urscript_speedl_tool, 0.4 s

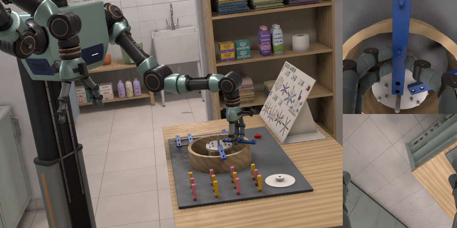R -298 357 1272, 0 100 0, 53 0 85, 126, tips 0 -75 146, 12 74 147, -12 74 147. L 176 678 1728, 3 100 7, -47 7 -88, 12, tips 0 14 144, 12 -15 146, -12 -15 146. Base. Camera 789, -4 30 95, 99 12 0

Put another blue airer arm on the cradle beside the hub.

speedl(in_tool([0.000, 0.000, 0.000, 0.00, 0.00, 0.00]), a=5) # right
rq_move(0) # right
set_thumb([0.000, 0.000, 0.000]) # right
set_index([0.000, 0.000, 0.000]) # right
set_middle([0.000, 0.000, 0.000]) # right
speedl(in_tool([0.002, 0.003, 0.006, 0.01, 0.02, 0.00]), a=5) # left
rq_move(255) # left
set_thumb([0.000, 0.000, 0.000]) # left
set_index([0.000, 0.000, 0.000]) # left
set_middle([0.000, 0.000, 0.000]) # left
set_base([0.000, 0.000, 0.000])
